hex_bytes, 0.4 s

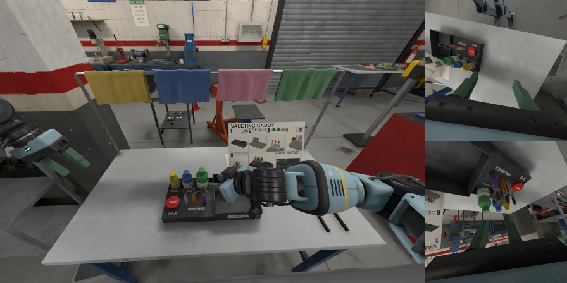R 13 411 301, -55 65 52, -69 -1 -72, 35. L -432 336 297, 36 93 2, -93 36 -6, 75. Base. Camera 1455, 0 62 79, 100 0 0

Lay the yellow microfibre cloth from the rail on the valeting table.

7D67DE7E883F81B825A167E87CC7E27E57F17C8512800800800
